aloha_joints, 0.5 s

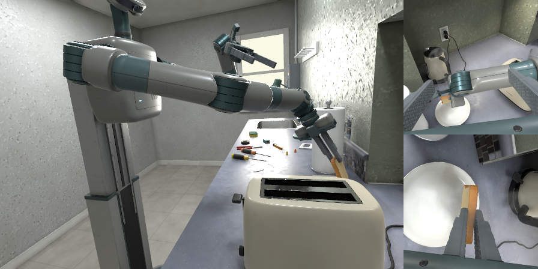R joints 74 -4 -89 52 -132 68 -3, 818 87 1041, 50 -1 -87, 80 -38 47, 12. L joints 63 49 -33 141 63 -79 -132, 570 146 1418, 70 -55 -45, -56 -82 12, 128. Torso joints 926. Camera 597 -780 1336, -31 93 -20, 95 29 -9
[1.105, 0.859, -0.580, 2.459, 1.097, -1.375, -2.305, 1.00, 1.286, -0.073, -1.546, 0.914, -2.306, 1.183, -0.053, 0.09, 0.926]

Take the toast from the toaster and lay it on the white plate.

[1.104, 0.859, -0.581, 2.458, 1.096, -1.374, -2.306, 1.00, 1.190, -0.107, -1.753, 1.030, -2.674, 1.204, 0.293, 0.09, 0.926]
